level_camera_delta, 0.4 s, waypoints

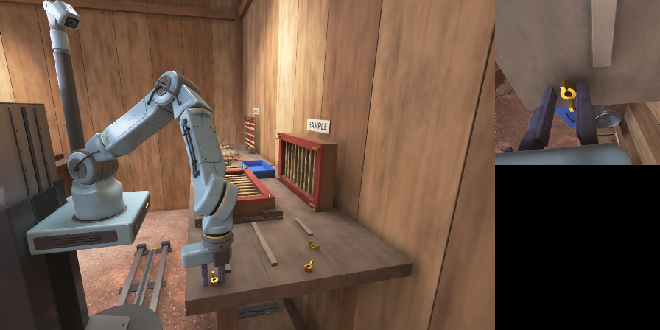R -67 375 466, 0 100 0, 95 0 33, 25. Base. Camera 391, 0 23 97, 100 0 0

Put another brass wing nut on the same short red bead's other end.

R498502499500500500475 B500501500
